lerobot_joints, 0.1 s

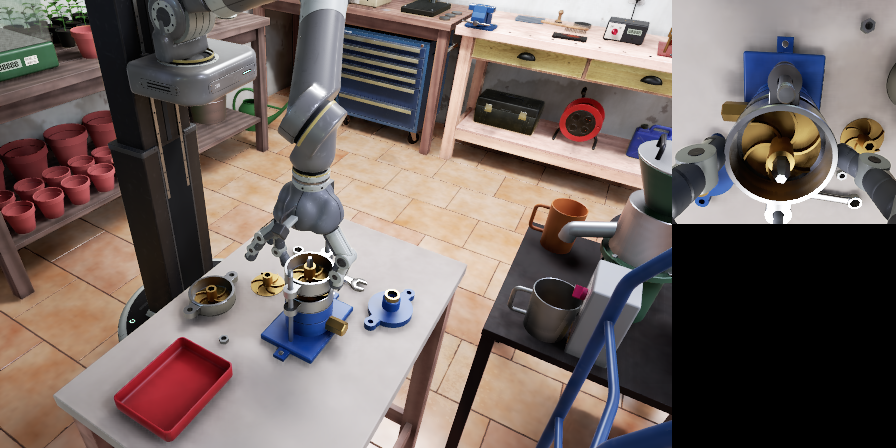R joints 2 65 -54 83 35 73 98, 588 -358 148, -1 0 -100, -100 9 1, 84, tips 0 -57 176, 30 106 170, 0 50 178, -30 106 170. Torso joints 880. Camera 889 -948 713, -32 75 -58, 90 42 5
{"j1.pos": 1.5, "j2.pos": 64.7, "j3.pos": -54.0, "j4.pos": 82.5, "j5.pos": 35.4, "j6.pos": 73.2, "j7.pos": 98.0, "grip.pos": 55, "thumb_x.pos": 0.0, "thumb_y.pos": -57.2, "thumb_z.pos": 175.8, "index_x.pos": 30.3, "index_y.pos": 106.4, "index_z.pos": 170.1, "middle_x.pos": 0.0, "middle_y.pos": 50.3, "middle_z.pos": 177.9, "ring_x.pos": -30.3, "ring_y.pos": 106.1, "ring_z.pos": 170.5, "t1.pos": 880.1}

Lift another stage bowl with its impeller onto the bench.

{"j1.pos": 0.7, "j2.pos": 62.0, "j3.pos": -55.8, "j4.pos": 82.8, "j5.pos": 32.8, "j6.pos": 75.9, "j7.pos": 97.7, "grip.pos": 45, "thumb_x.pos": 0.0, "thumb_y.pos": -23.1, "thumb_z.pos": 170.1, "index_x.pos": 30.3, "index_y.pos": 98.4, "index_z.pos": 175.1, "middle_x.pos": 0.0, "middle_y.pos": 0.1, "middle_z.pos": 162.8, "ring_x.pos": -30.3, "ring_y.pos": 98.1, "ring_z.pos": 175.5, "t1.pos": 881.0}
